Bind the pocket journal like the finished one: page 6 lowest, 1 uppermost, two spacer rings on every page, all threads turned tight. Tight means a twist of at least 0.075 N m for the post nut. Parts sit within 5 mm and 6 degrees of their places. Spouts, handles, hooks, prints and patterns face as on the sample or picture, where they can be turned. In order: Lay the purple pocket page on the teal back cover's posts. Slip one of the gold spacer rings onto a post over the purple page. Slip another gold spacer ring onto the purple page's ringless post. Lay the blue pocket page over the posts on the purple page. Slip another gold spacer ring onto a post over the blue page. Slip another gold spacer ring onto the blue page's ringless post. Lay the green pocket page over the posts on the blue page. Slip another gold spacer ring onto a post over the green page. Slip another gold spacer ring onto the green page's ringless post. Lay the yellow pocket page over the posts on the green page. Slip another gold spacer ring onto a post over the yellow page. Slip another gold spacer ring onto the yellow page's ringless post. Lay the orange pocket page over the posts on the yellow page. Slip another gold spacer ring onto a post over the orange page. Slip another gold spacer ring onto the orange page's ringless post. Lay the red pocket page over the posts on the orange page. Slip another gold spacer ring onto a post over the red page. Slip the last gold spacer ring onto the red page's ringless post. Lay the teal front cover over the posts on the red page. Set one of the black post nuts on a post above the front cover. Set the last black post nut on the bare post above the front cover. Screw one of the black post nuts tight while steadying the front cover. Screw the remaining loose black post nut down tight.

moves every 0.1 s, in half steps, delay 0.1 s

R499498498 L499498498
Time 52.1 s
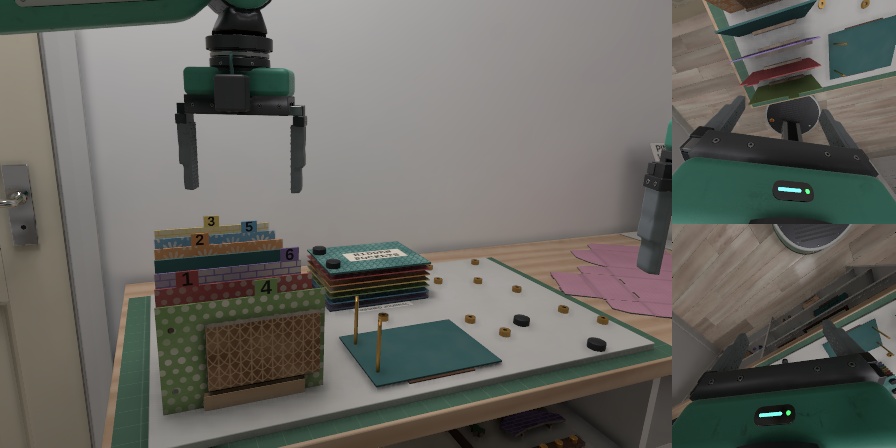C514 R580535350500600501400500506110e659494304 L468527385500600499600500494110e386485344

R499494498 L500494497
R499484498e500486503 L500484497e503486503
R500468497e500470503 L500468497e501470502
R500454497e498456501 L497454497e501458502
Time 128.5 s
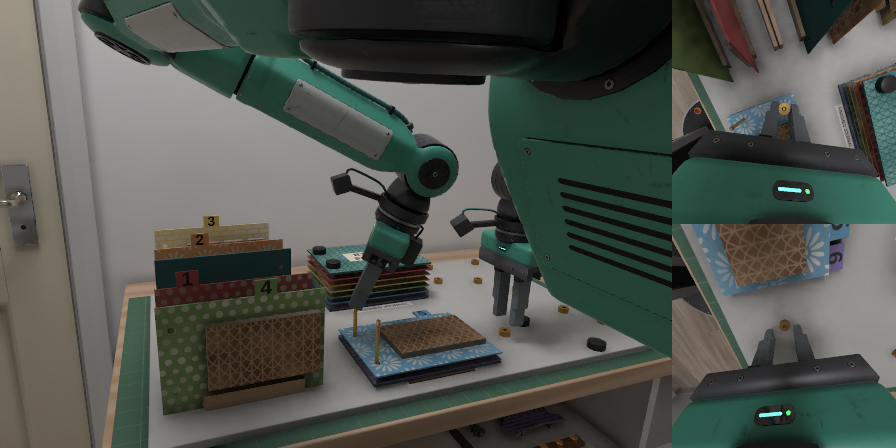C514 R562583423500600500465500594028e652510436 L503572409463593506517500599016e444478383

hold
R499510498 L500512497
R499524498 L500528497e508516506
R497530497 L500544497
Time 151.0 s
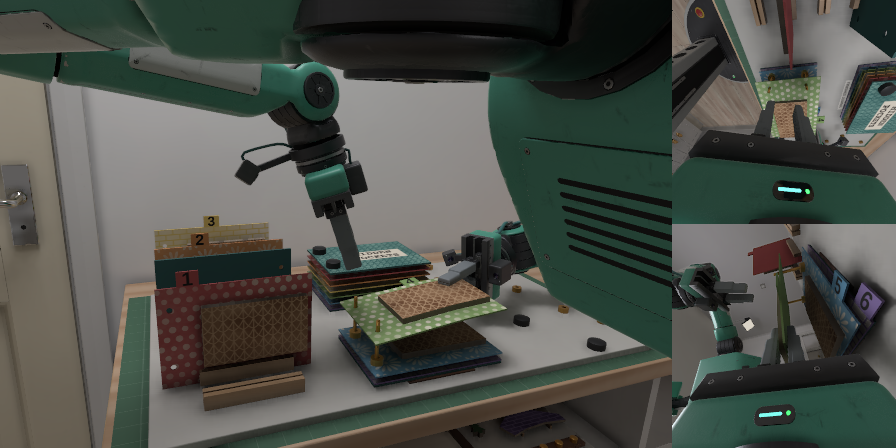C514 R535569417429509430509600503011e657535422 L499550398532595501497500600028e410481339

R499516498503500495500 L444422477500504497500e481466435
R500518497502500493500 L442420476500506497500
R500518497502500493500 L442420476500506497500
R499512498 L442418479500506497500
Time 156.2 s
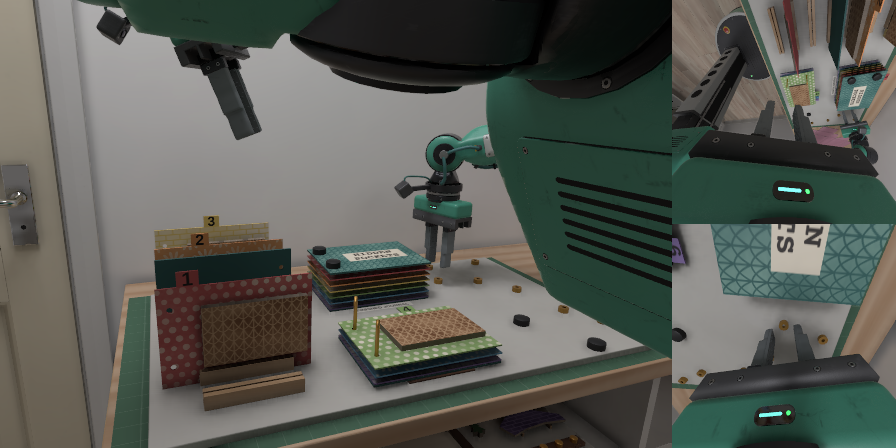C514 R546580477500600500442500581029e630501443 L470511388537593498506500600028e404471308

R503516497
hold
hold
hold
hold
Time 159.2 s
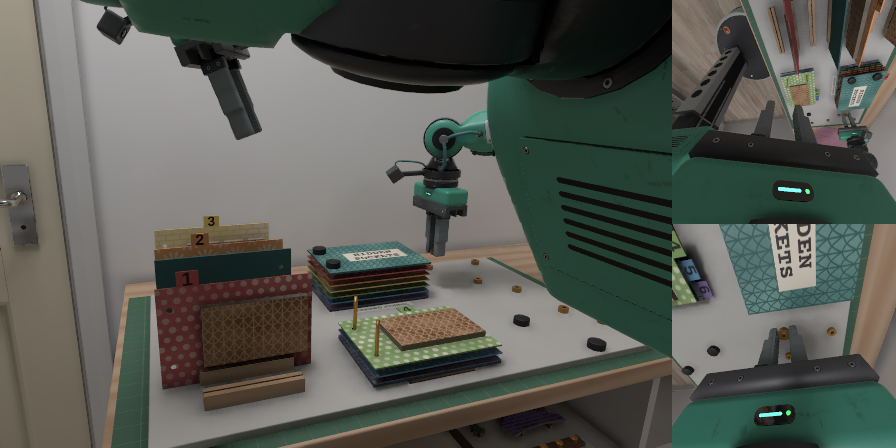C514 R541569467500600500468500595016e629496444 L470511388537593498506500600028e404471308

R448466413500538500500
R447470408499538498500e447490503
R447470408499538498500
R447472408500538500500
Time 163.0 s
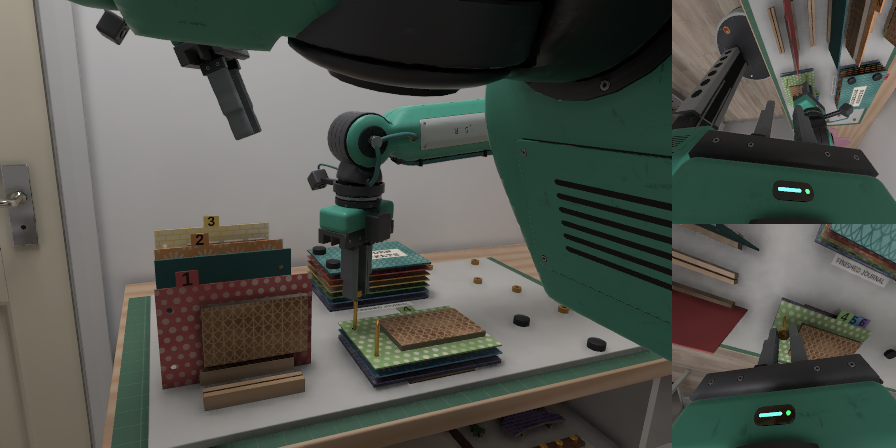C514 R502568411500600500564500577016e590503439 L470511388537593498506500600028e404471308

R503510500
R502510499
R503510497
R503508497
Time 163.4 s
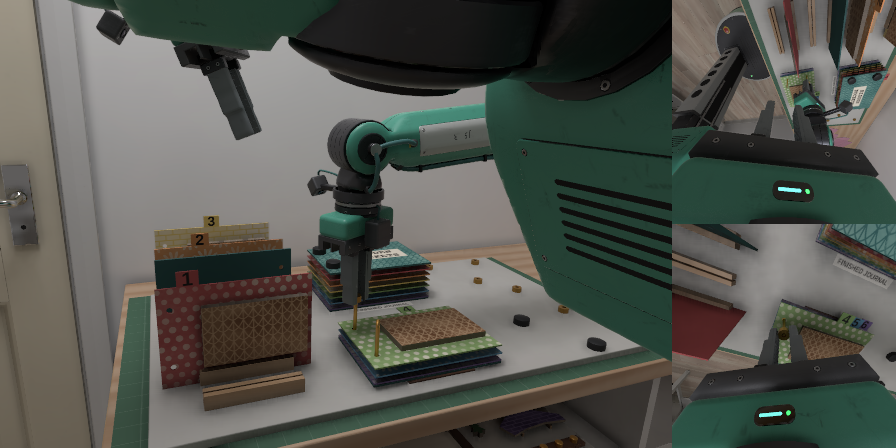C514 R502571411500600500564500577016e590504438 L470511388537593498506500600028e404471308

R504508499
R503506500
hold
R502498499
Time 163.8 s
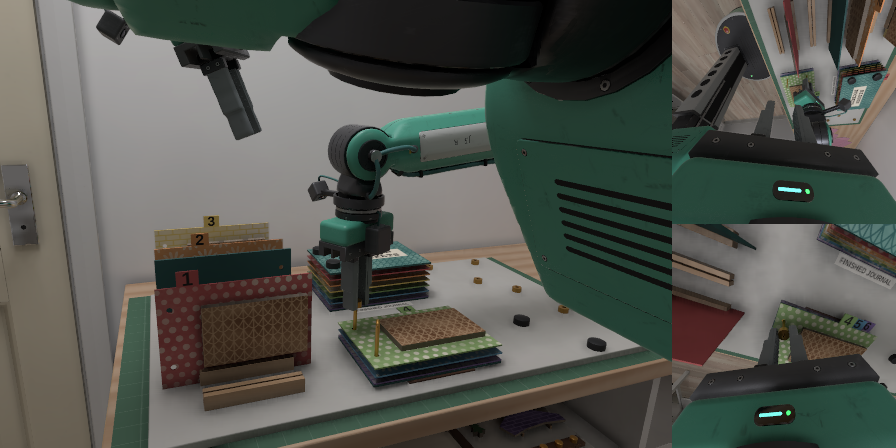C514 R502573411500600500564500577016e590505438 L470511388537593498506500600028e404471308

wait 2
R502508499
R502522499
R503534497
R504536499
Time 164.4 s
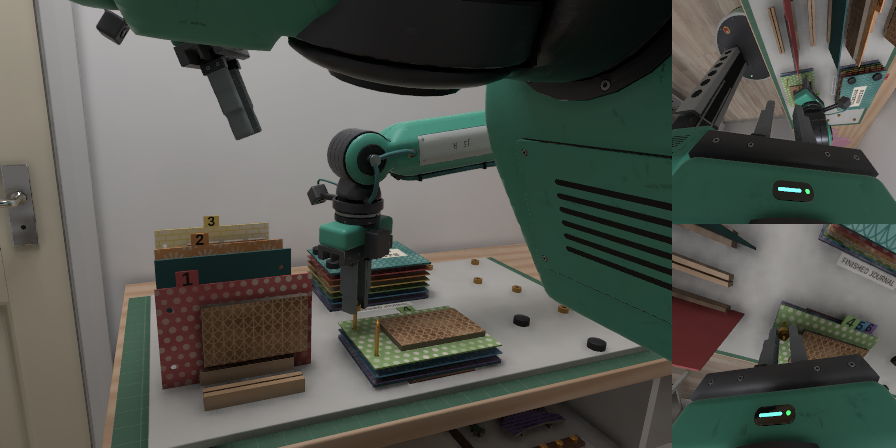C514 R502576411500600500564500577016e590507438 L470511388537593498506500600028e404471308

R503530497
R502520499500500500512
hold
hold
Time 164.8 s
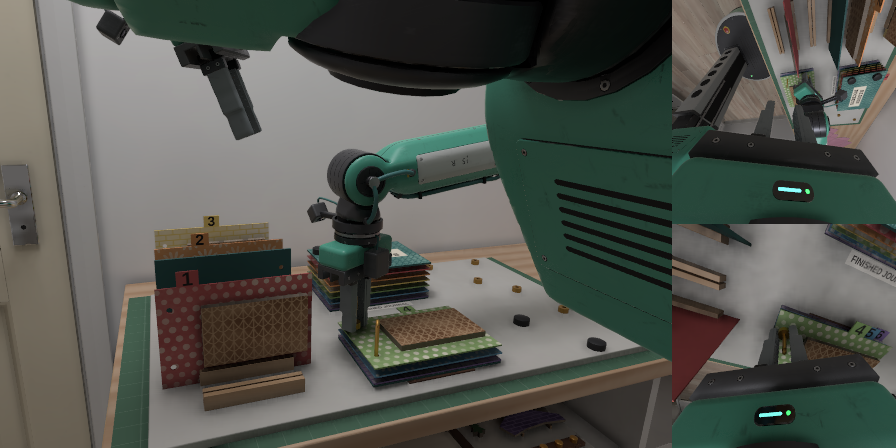C514 R502581411501600500564500577028e590510437 L470511388537593498506500600028e404471308

hold
R503496500
R503482500
R503462497
R503442497
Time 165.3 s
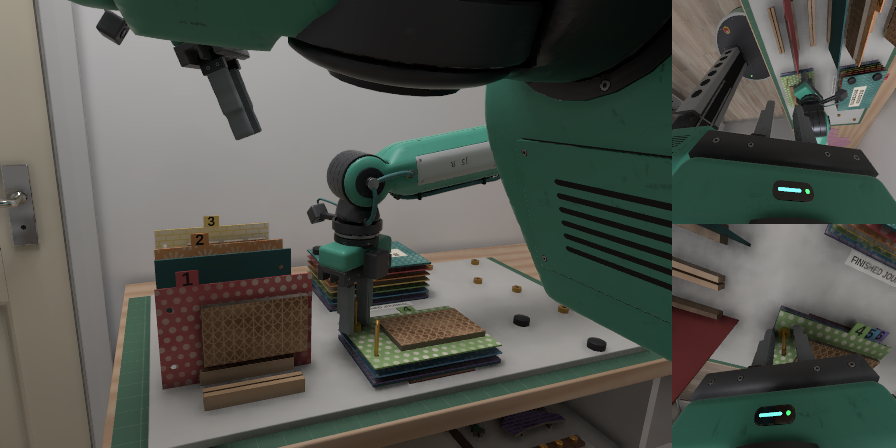C514 R502579411501600500564500577028e590508437 L470511388537593498506500600028e404471308

R506432500
R515434505
R526444509
R544458515
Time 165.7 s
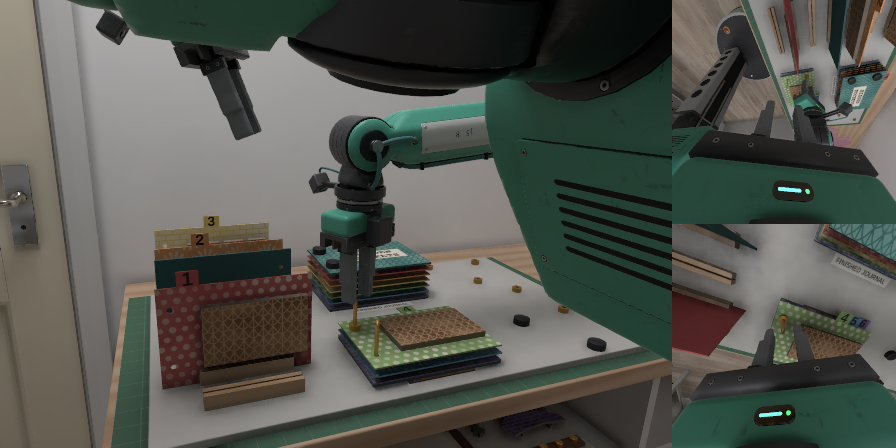C514 R503568411500600500564500577028e591503439 L470511388537593498506500600028e404471308

R561466521
R576476527
R588484532
R599490536
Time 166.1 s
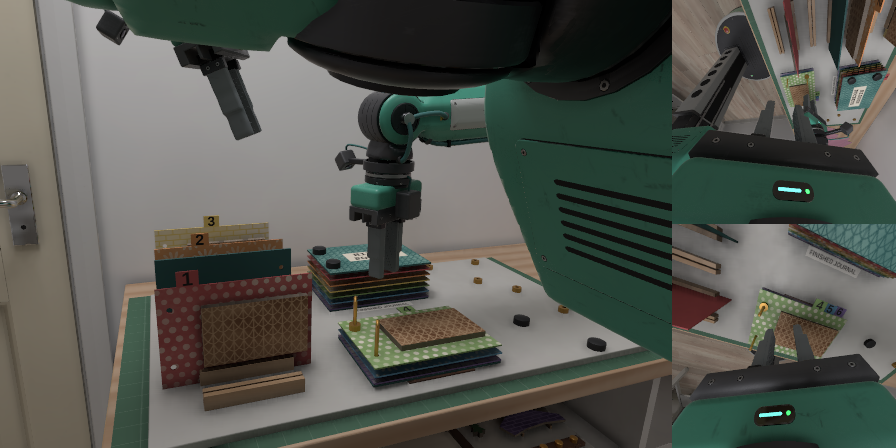C514 R514561415500600500564500577028e603499443 L470511388537593498506500600028e404471308

R605496539e608488509
R609502541500500500500e616490503
R608506539e615492496
R608508539e614494489
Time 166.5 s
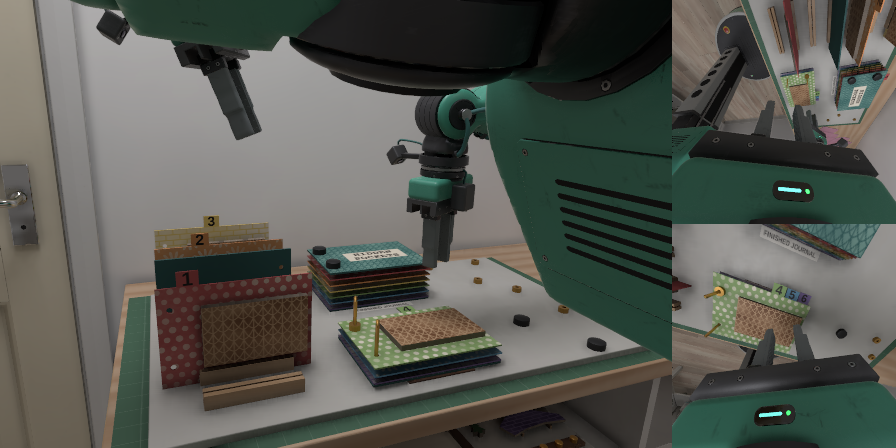C514 R535560423500600500564500577028e625496445 L470511388537593498506500600028e404471308

R608510539e611496481
R608514539e608492475 L502498499
R606516538
R605518539500500500500
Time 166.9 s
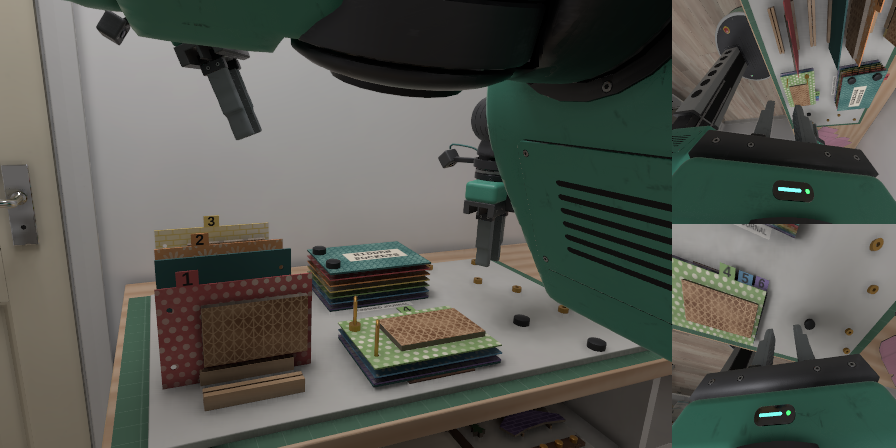C514 R560563433500600500564500577028e655494439 L470511388537593498506500600028e404471308

R605520539
R601526537
R597530535
R587538533500500500500
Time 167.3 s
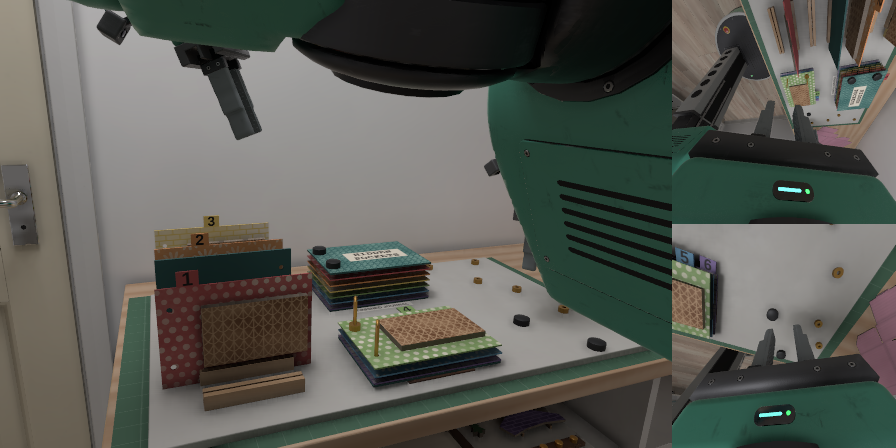C514 R579567440500600500564500577028e670494432 L470511388537593498506500600028e404471308

R573542527e548502467
R550546518e527506479
R530546511e512510490
R515540503
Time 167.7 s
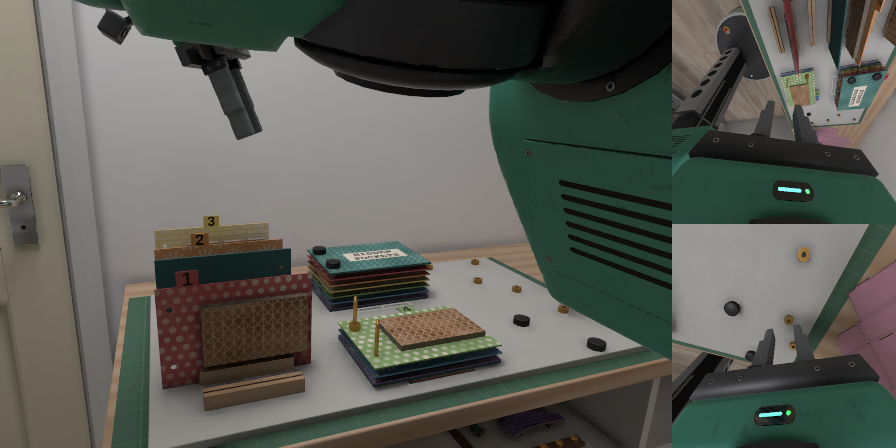C514 R594576445500600500564500577028e681495424 L470511388537593498506500600028e404471308

R506530500
R500516497
hold
hold
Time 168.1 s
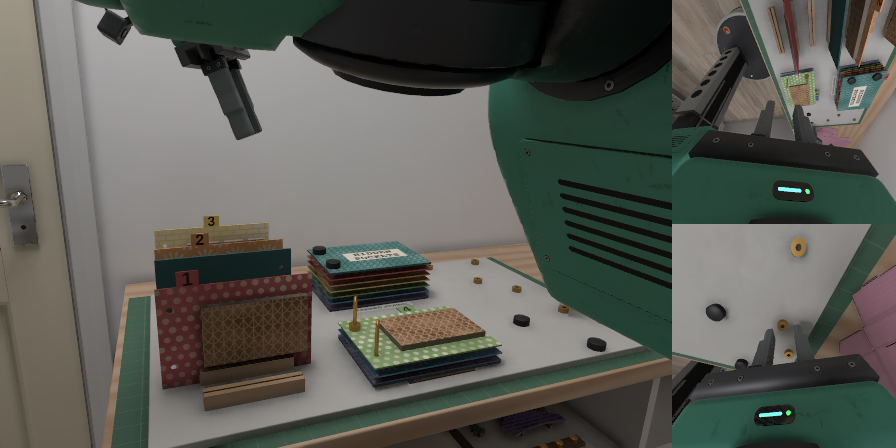C514 R596583446500600500564500577028e682497424 L470511388537593498506500600028e404471308

hold
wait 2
R499498498
hold
R499498498
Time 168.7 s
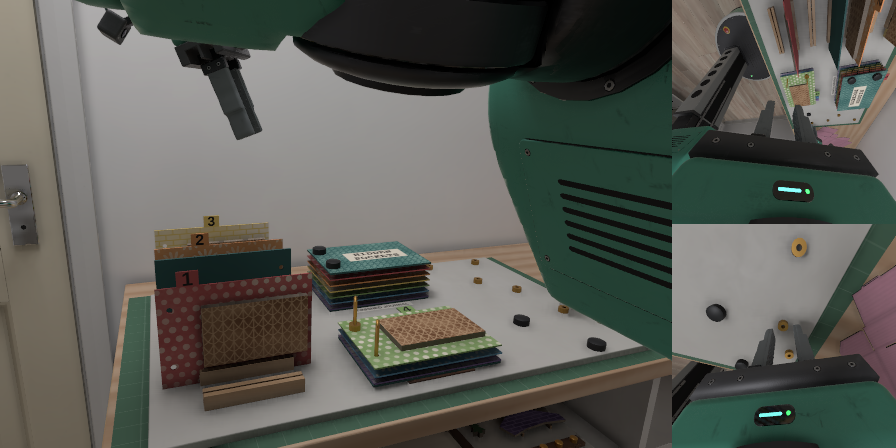C514 R596583446500600500564500577028e681497424 L470511388537593498506500600028e404471308

hold
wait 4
R502512499
R500524497
R500530497
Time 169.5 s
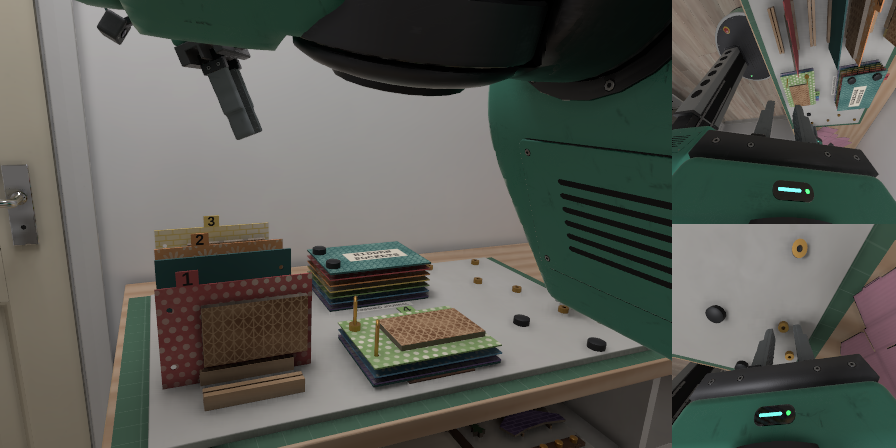C514 R596585446500600500564500577028e681499424 L470511388537593498506500600028e404471308

R499528498
R500518500
R502508499
hold
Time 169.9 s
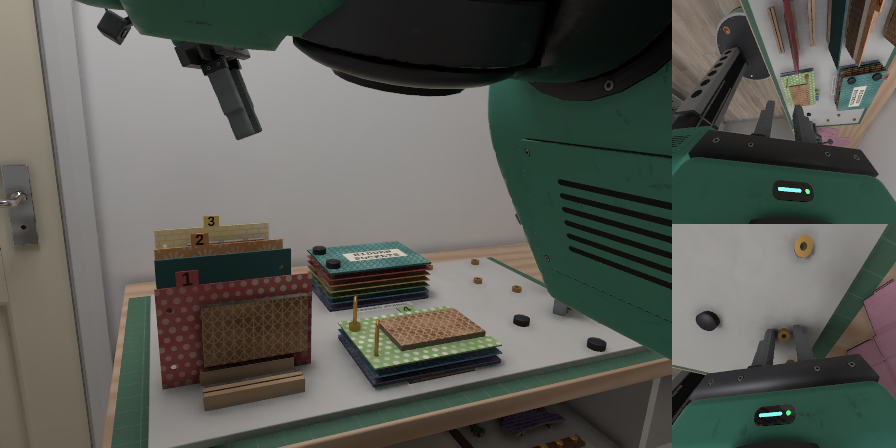C514 R596589446500600500564500577028e680500424 L470511388537593498506500600028e404471308

hold
hold
R502500499500500500484
hold
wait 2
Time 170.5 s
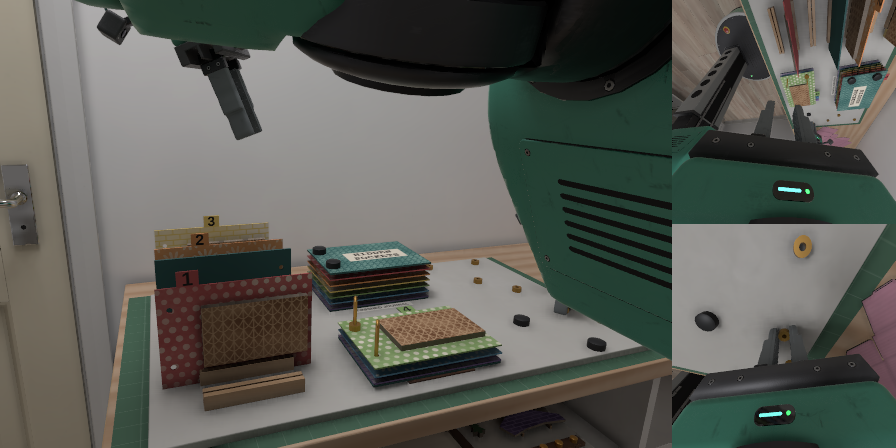C514 R596589446500600500564500577016e680500424 L470511388537593498506500600028e404471308

R502492496
R502480496
R491468492
R474462483
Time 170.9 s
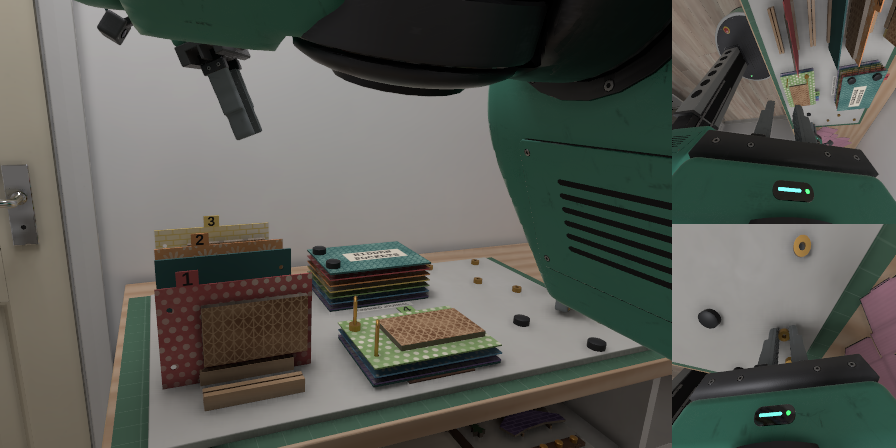C514 R595586446500600500564500577016e680499424 L470511388537593498506500600028e404471308

R453458467
R433458453e454498532
R419462443e435500541
R415466441e427504541
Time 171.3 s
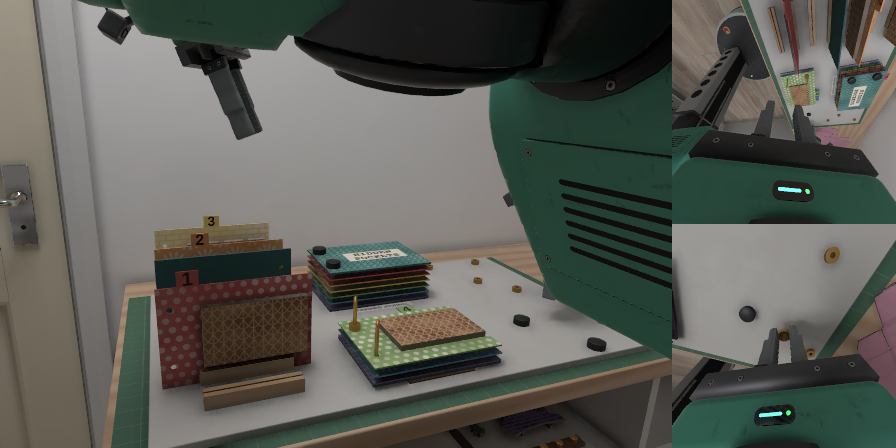C514 R582578437500600500564500577016e672499430 L470511388537593498506500600028e404471308

R414470440e419508541
R412472438e409512539
R412472438e407510536
R412472438e400512531
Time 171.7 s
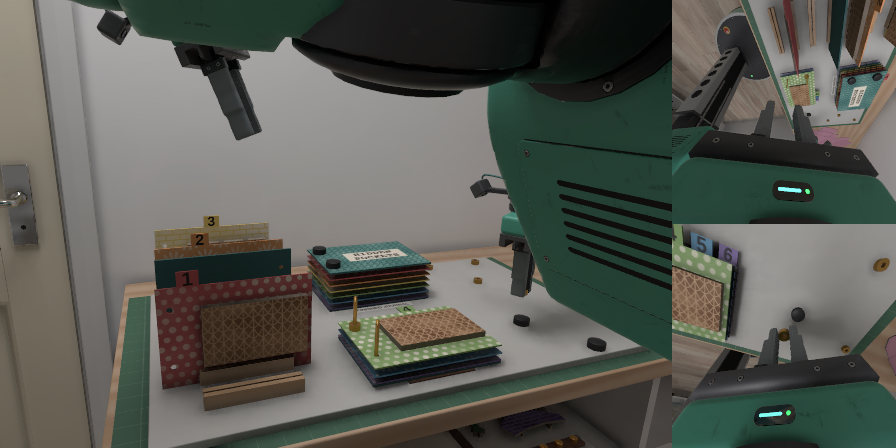C514 R564572425500600500564500577016e654501438 L470511388537593498506500600028e404471308

R412474438e396512526
R411476440e389508522
R411478440e387506516
R412478438
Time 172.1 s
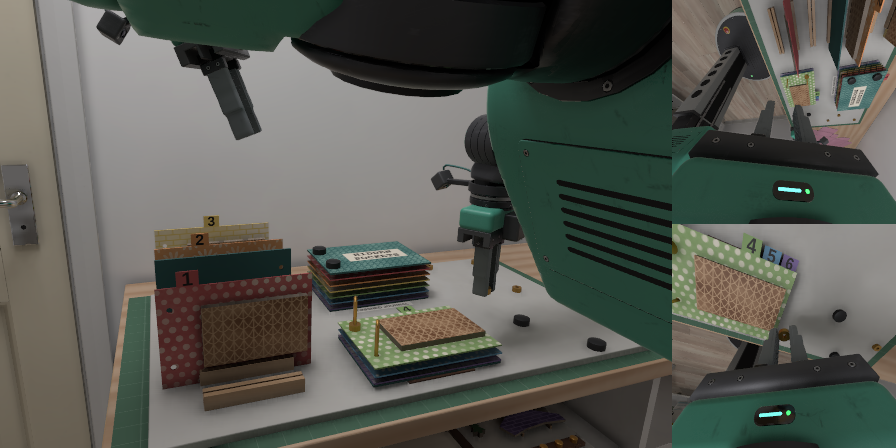C514 R545567413500600500564500577016e632502443 L470511388537593498506500600028e404471308

R414480437
R412480438
R412484438
R414486440
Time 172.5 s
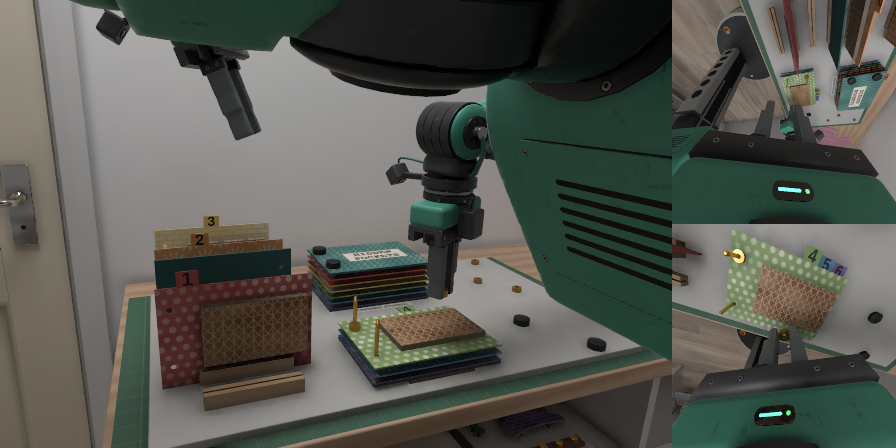C514 R528564402500600500564500577016e614503443 L470511388537593498506500600028e404471308

R425494446
R438502456
R458510470
R481514484
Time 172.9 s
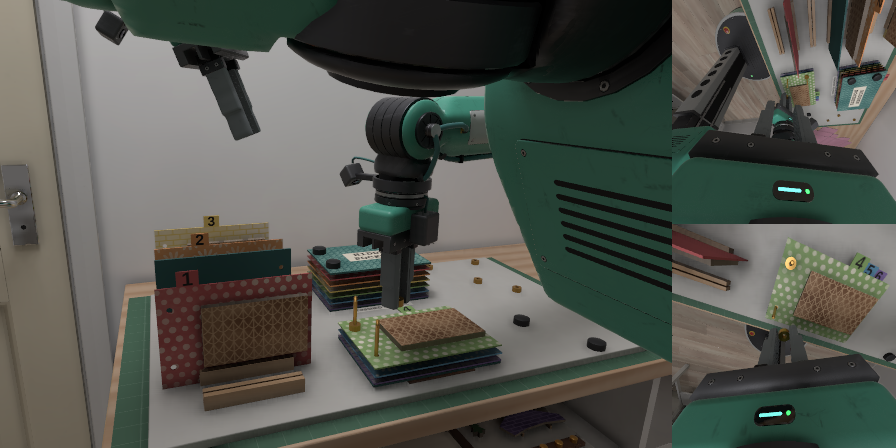C514 R512564391500600500564500577016e592506439 L470511388537593498506500600028e404471309

R495514494
hold
hold
hold
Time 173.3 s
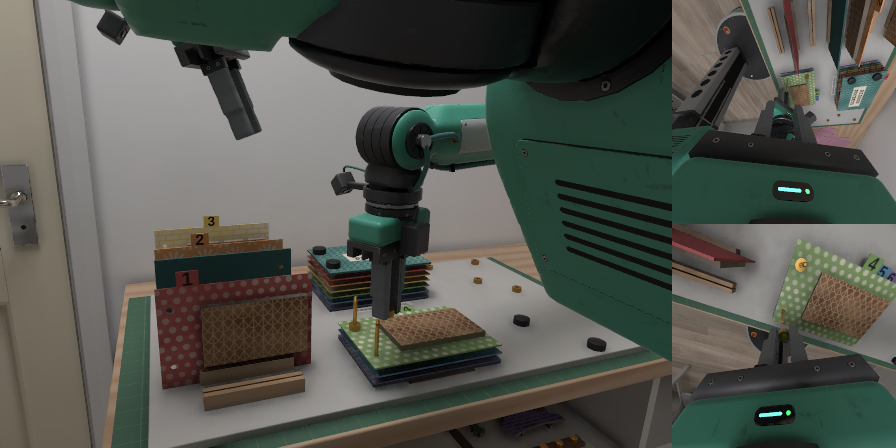C514 R511566391500600500564500577016e591507438 L470511388537593498506500600028e404471309

hold
hold
R506498500
hold
hold
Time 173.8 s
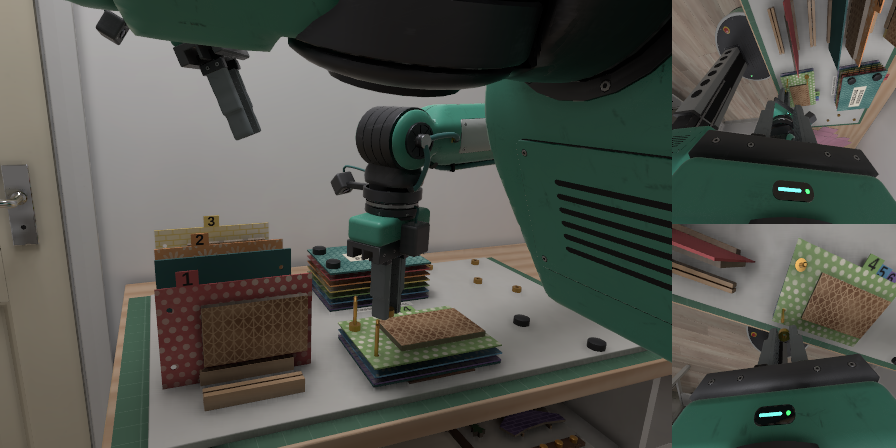C514 R511566391500600500564500577016e591507438 L470511388537593498506500600028e404471308

hold
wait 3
R502500499
R498502501
R497502503
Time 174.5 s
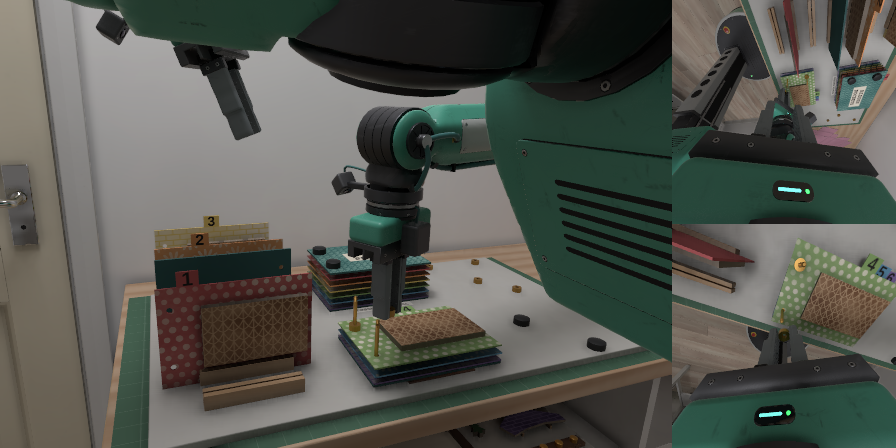C514 R511566391500600500564500577016e591507438 L470511388537593498506500600028e404471308

R495502504
R494502505
R494504505
R495504504
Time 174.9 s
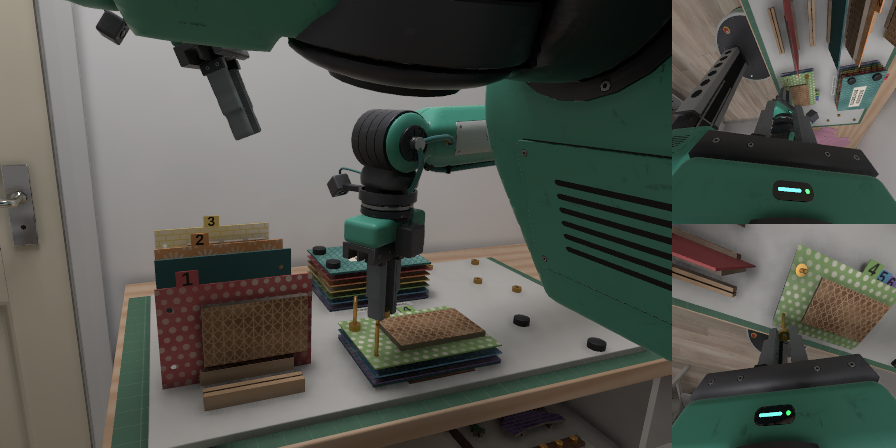C514 R509567392500600500564500577016e590507438 L470511388537593498506500600028e404471308

R494506502
R497506503
R500508500
R503508500
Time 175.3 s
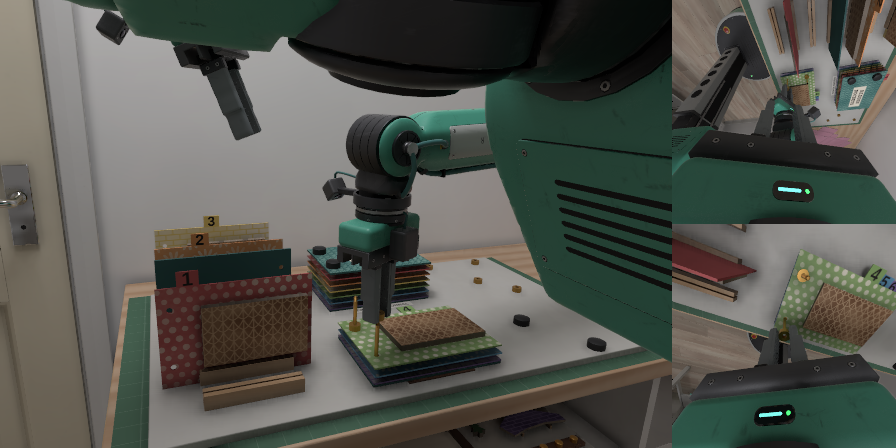C514 R508569393500600500564500577016e590508437 L470511388537593498506500600028e404471308

R503510497
R502510499
R502510499
R503508500
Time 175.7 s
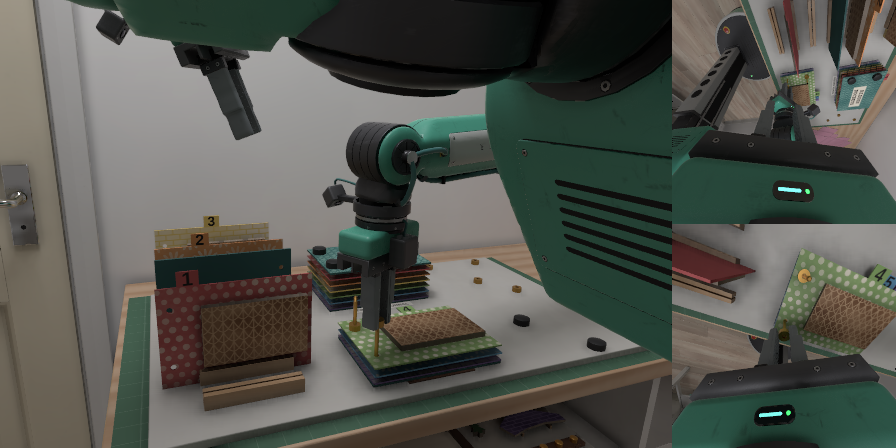C514 R508571393500600500564500577016e590509437 L470511388537593498506500600028e404471308

R504508499
hold
hold
R502498499
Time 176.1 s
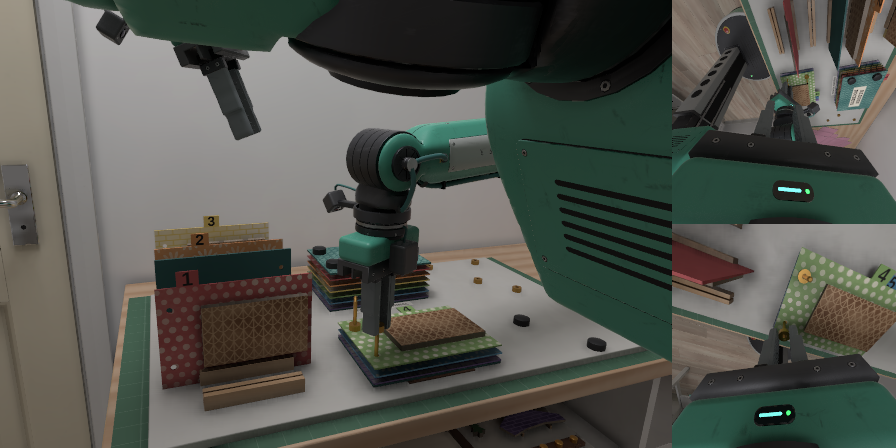C514 R508572393500600500564500577016e590510437 L470511388537593498506500600028e404471308

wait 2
R503510497
R503522497
R502534499
R502538499
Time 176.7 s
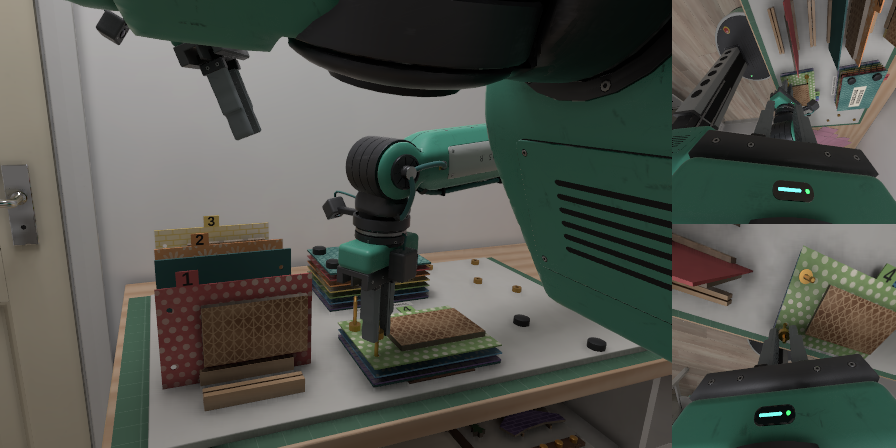C514 R508577393500600500564500577016e590512436 L470511388537593498506500600028e404471308

R502532499500500500500
R502518499500500500512
R503506497
hold
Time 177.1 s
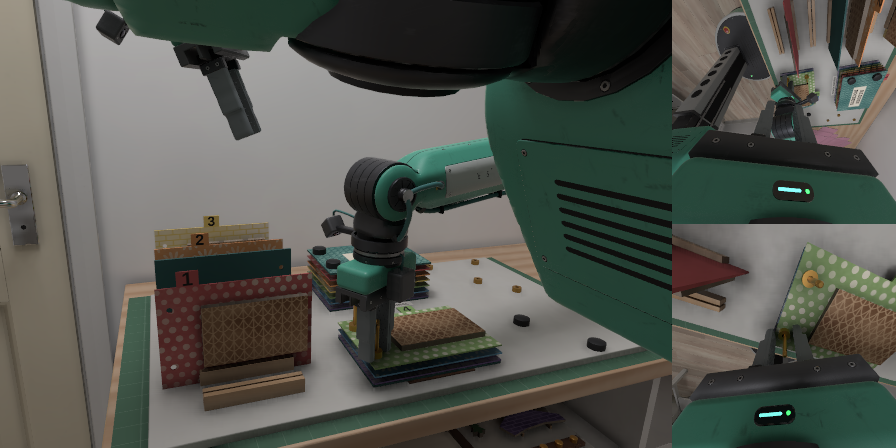C514 R508582393500600500564500577028e590515435 L470511388537593498506500600028e404471308

hold
R503496500
R503482500
R503466500500498503500
R500448500502492509500e509470513
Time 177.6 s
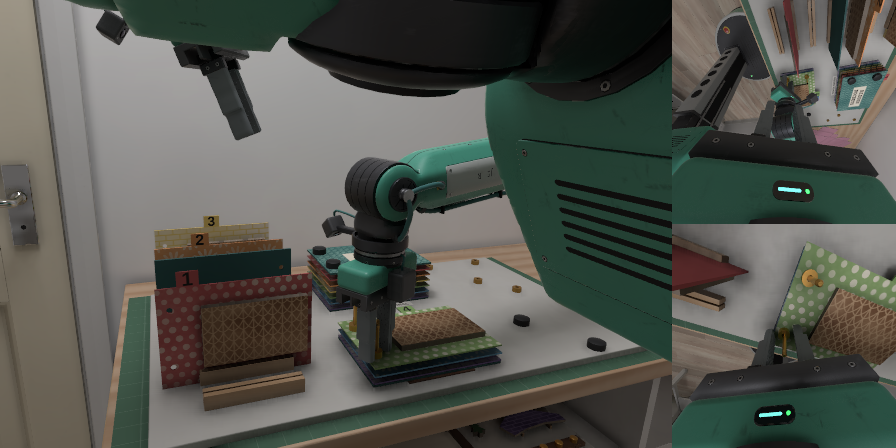C514 R508581393500600500564500577028e590514435 L470511388537593498506500600028e404471308

R497440503504486517500e517464517
R489444515505480524500
R484456530504476529500
R475468553505474530500
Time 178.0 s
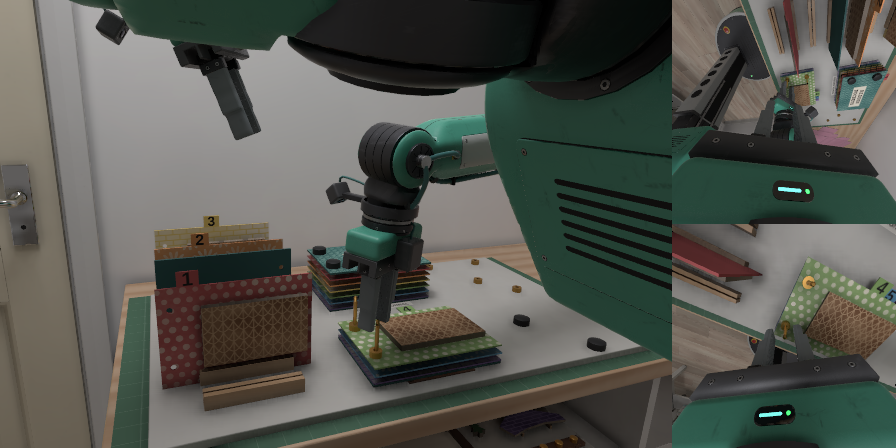C514 R507570394489599502556505583028e594508438 L470511388537593498506499600028e404471308

R468474567505476530503
R465480575506476532500
R465484575505476533500
R466486577505474533500
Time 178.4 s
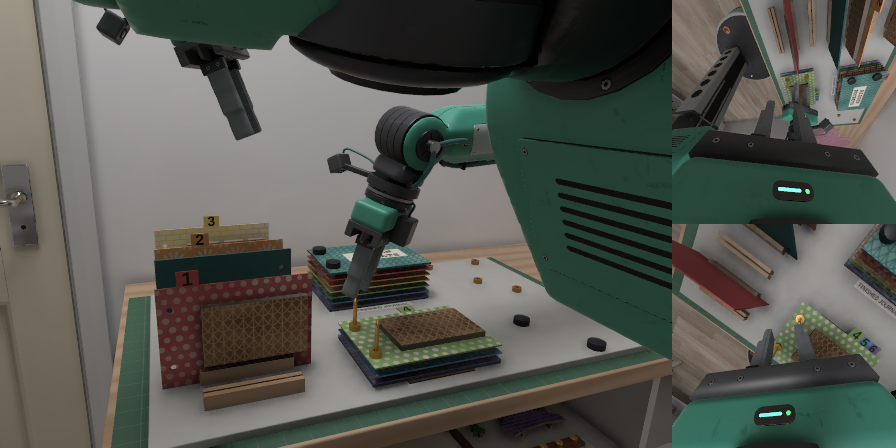C514 R499564409465594502536512593031e607507442 L470511388537593498506500600028e404471308

R466486577505474530500e541506504
R465486575506476532500e531506502
R465488575506476532500
R465490575506476532500
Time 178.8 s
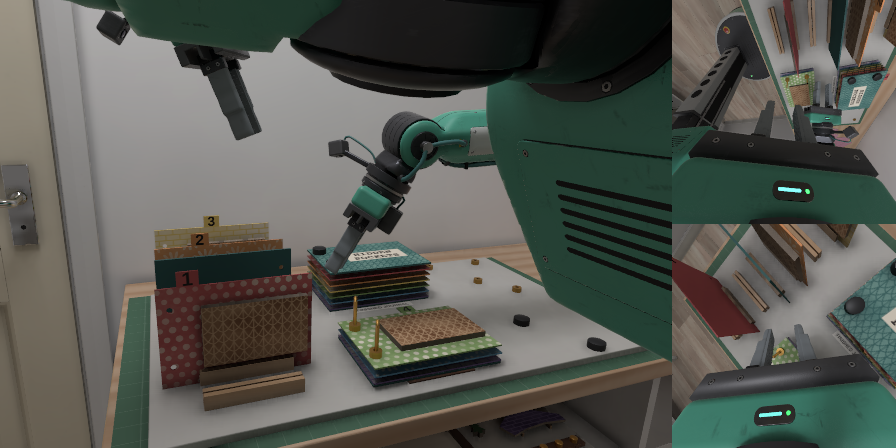C514 R492561425446584497515514598031e614508442 L470511388537593498506500600028e404471308

R465488575506476532500
R466490574505476533500
R465488575506476532500
R464490571506474532500
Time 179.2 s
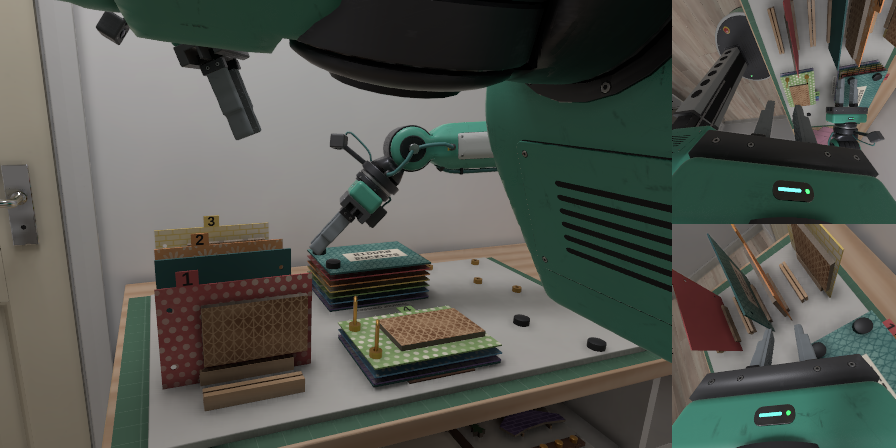C514 R484560441430571488495512599031e615514440 L470511388537593498506500600028e404471308

R461490571506474532500
R458494571506474532500
R456496565508476530500
R455500549508480528500
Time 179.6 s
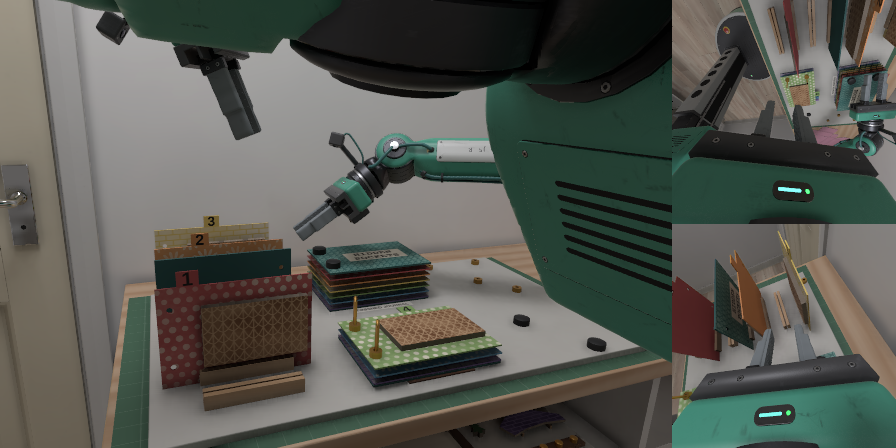C514 R476558456420555476475505597031e605525435 L470511388537593498506500600028e404471308

R458504531505484522500
R467508510503490513500
R476508497502496506500
hold
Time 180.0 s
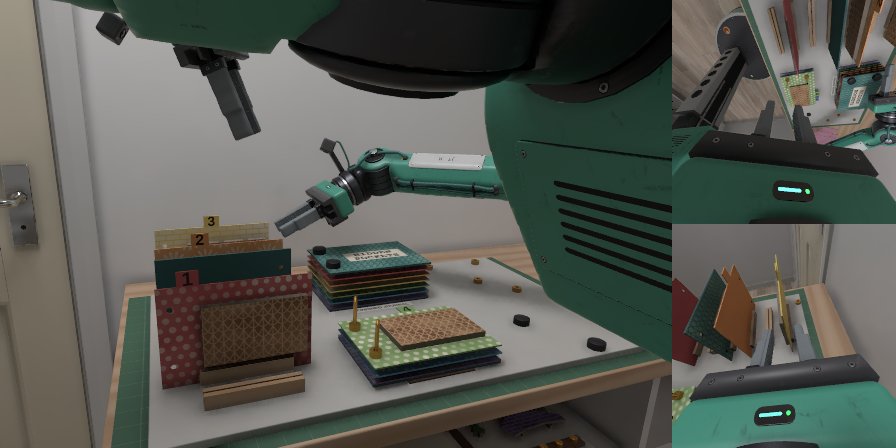C514 R468560462417546470465499594031e595528431 L470511388537593498506500600028e404471308

R499500496
hold
hold
hold
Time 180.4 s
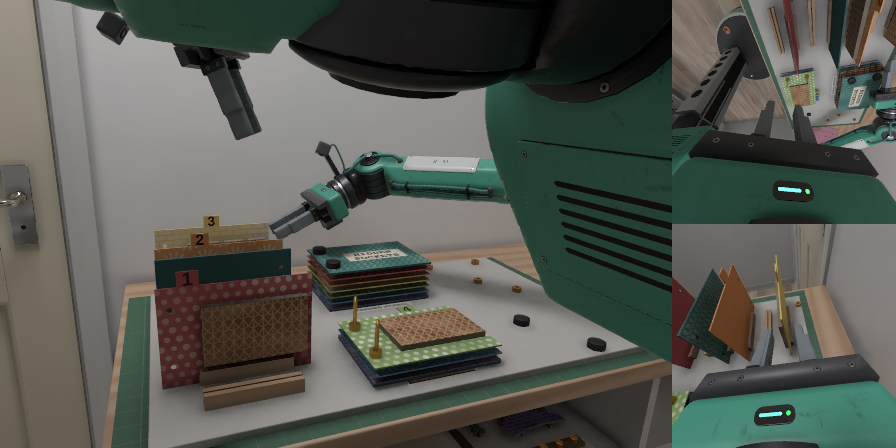C514 R467561462416546470465498594031e593528430 L470511388537593498506500600028e404471308

hold
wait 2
R496502493
R485510486
R469518479501500502500
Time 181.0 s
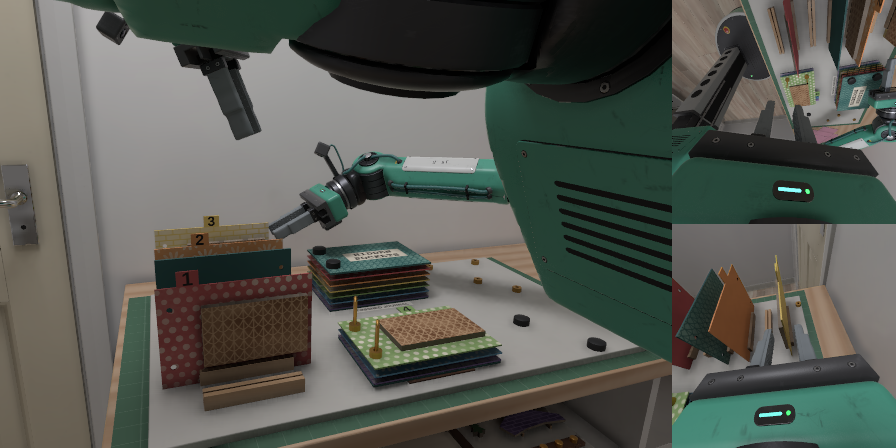C514 R466561461416546470465498594031e593528430 L470511388537593498506500600028e404471308

R460520479
R459520480
R463518485
R474512488
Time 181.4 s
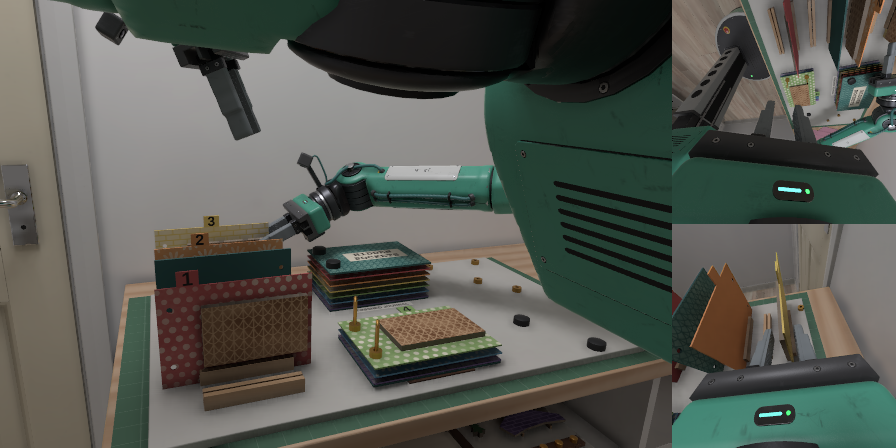C514 R456567457416545470465497594031e582529425 L470511388537593498506500600028e404471308

R486506493
R496502495
hold
hold
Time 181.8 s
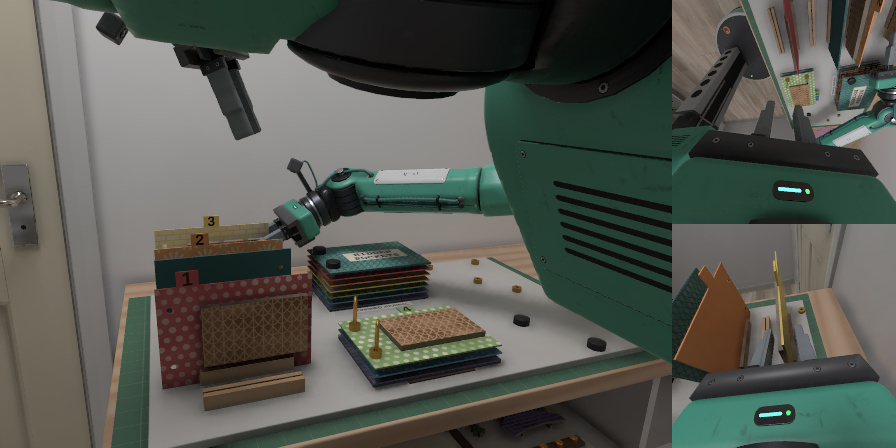C514 R454568456416545470465497594031e579529424 L470511388537593498506500600028e404471308

R504496499501500502477
hold
hold
hold
